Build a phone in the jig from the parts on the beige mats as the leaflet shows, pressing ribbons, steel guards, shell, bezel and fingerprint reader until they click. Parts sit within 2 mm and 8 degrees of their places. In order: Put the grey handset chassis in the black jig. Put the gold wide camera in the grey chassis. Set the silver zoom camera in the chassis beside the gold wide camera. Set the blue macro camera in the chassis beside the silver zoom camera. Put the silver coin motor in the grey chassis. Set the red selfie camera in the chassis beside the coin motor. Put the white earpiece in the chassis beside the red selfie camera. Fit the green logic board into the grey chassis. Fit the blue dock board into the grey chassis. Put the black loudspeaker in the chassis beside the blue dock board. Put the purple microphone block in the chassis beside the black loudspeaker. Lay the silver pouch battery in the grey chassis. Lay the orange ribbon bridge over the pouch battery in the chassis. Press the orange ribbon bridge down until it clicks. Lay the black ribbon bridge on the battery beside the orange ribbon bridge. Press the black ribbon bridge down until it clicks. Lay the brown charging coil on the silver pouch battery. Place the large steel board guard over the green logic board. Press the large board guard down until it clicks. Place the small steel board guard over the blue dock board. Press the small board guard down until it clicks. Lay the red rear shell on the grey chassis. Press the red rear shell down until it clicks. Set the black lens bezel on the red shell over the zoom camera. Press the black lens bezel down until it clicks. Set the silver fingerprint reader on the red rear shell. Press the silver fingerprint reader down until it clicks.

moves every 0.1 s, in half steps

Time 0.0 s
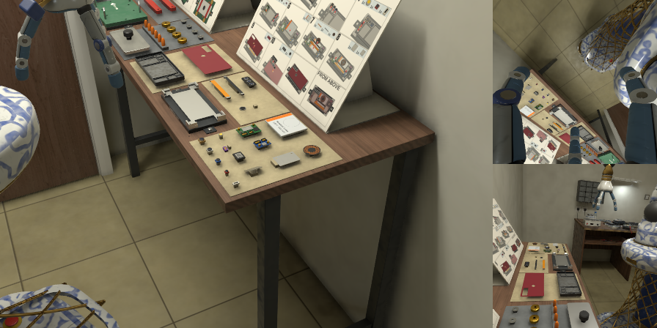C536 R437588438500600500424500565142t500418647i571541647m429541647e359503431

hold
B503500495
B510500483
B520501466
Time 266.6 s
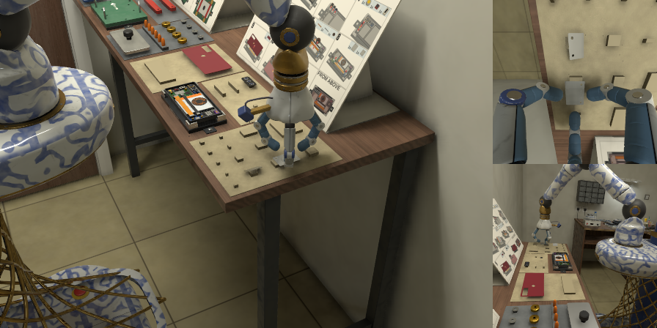C536 R518651465500600499506501600040t500472632i524514632m476514633e460531475

R500510500
R500512500
R500510500
R500506500
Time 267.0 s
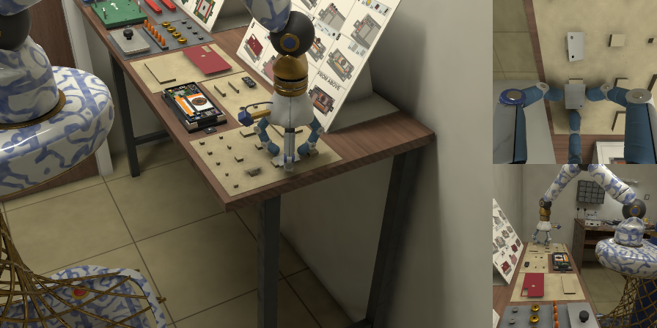C536 R518653465500600499506501600040t500472632i524514632m476514633e461532475

R500502500
hold
hold
R500500500t500505500i496498500m505498500
hold
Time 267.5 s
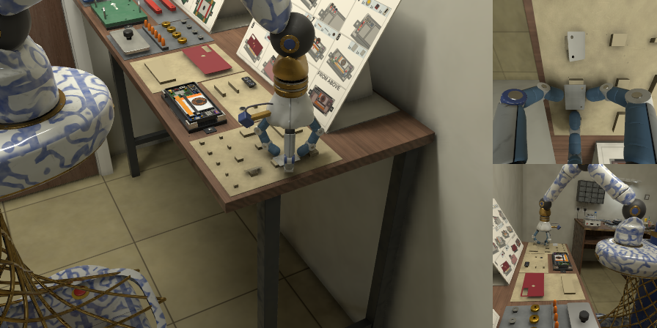C536 R518654465500600499506501600035t500475632i523513632m478513633e462533475

Ri496498500m505497500
Rt500503500i496498500m504497500
Rt500498500i501500500m502499500
Rt500500499i498498498m502499498
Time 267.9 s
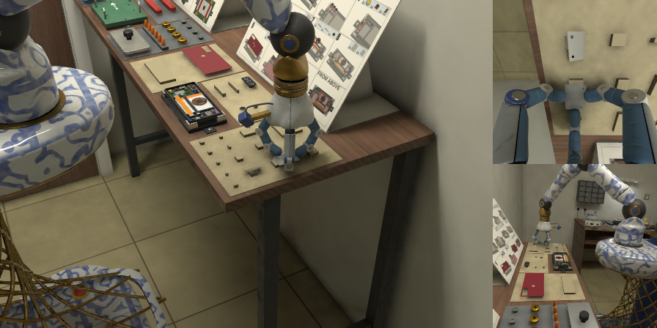C536 R518654465500600499506501600030t500476632i521511632m481511633e462533475

Rm502499498
Rt500502499i496499499m503498498
hold
Ri498499500
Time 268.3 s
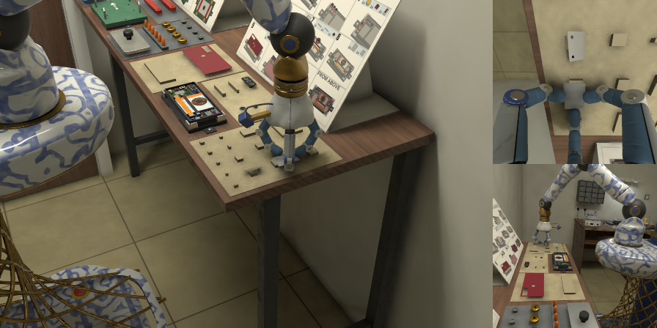C536 R518654465500600499506501600027t500477632i518511632m483510631e462533475

hold
R500498500t500502500i498498499
R500496500
R500492500
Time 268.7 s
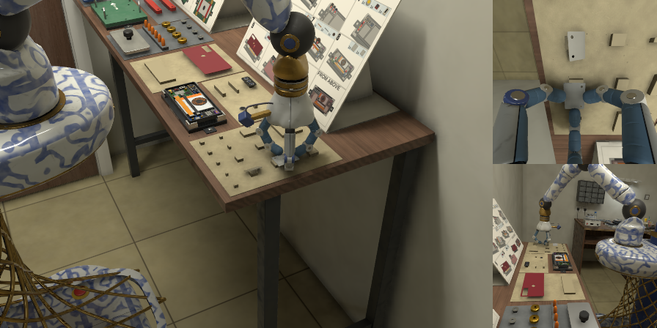C536 R518653465500600499506501600027t500477632i518511632m483510632e462532475

R500486500
R496480505
R487474514
R476474527
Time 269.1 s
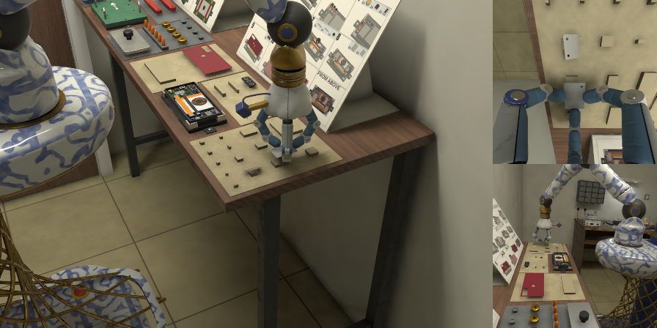C536 R516649467500600499506501600027t500477632i518511632m483510632e459530476

R463480536
R453486550
R444492561
R439496568i498497499m502500500
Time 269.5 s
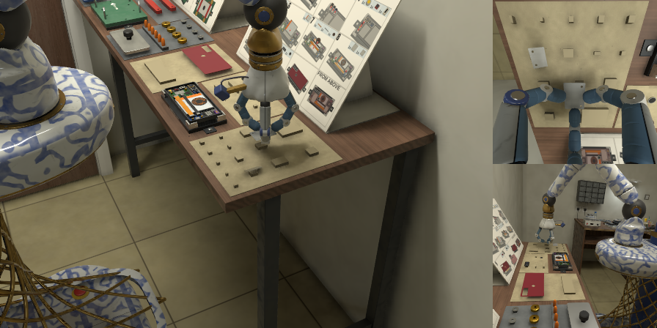C536 R506647478501600499506501600027t500477632i518511632m483510632e453523481

R433498572
R430498574t500502499i497498499m502499499
R429498576
R429500576
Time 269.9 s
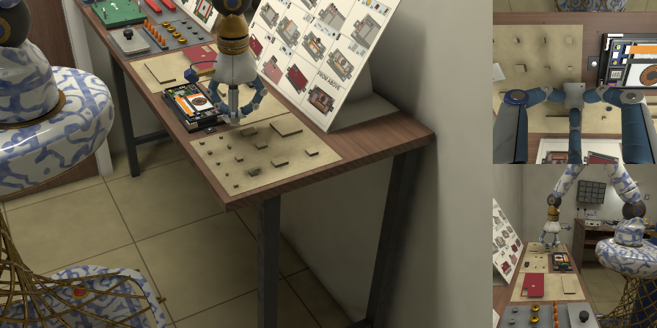C536 R491646494501600499507501600027t500477632i518511632m483510632e445518489

R431500575e462484545
R431500575499500502500
R431500575
R430500573
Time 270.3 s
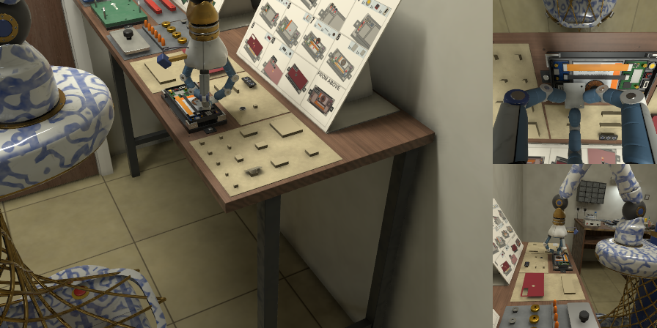C536 R476646510501600498507501600027t500477632i518511632m483510632e436515498

R436500571
R443502563
R452502552
R465504537
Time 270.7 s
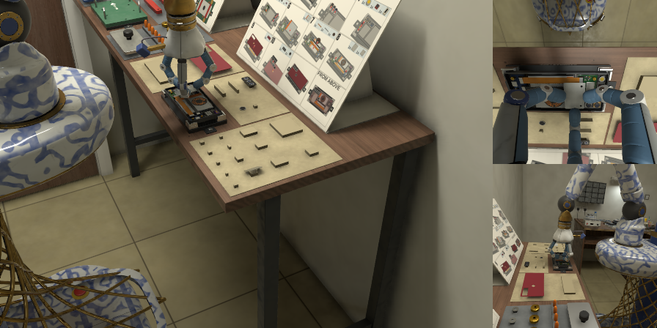C536 R465647522501600498507502600027t500477632i518511632m483510632e429513504

R477506525
R487506514
hold
hold
R500500500
